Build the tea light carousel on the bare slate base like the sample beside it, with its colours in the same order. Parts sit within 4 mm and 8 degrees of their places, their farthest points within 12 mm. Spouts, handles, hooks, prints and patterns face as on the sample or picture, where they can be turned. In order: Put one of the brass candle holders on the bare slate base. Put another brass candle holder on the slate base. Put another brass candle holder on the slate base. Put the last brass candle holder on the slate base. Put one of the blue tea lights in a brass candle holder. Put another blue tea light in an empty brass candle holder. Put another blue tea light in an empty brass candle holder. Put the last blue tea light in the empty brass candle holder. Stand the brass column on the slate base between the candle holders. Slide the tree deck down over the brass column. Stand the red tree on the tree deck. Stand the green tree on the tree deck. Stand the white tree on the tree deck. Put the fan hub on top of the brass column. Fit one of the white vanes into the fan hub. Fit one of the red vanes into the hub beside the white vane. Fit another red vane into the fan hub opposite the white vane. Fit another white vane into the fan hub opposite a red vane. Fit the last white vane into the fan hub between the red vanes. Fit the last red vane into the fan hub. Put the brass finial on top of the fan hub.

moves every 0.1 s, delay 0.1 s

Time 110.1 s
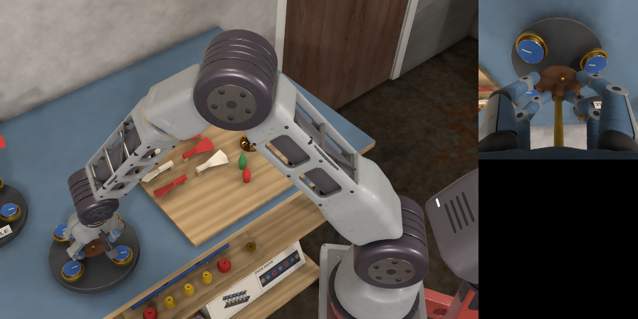C547 R426757432477593528419498441056t518464647i518537646m482517646r482481645e504628406

Rm500506500r500494500
Rm500507501r500492501
Rm500508501
Rm500506501
Rm500504501r500498501
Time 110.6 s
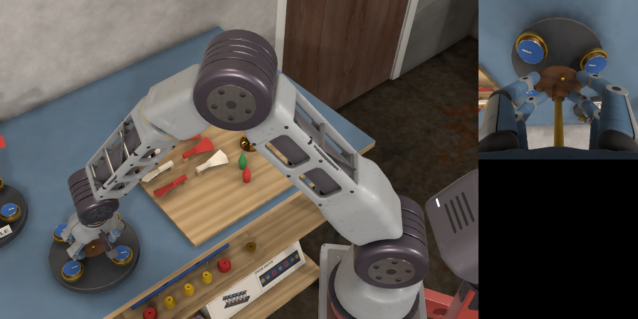C547 R426757432477593528419498441056t518464647i518537646m482526646r482472646e504628406

hold
hold
R504496495t500504500i500497500m500496500r500503500
R509491489500501500500t500507500i500493500m500495500r500505500
R521486485500504500500t500510500i500490500m500495500r500505500
R532485486499507500500t500511500i500489500m500495500r500505500
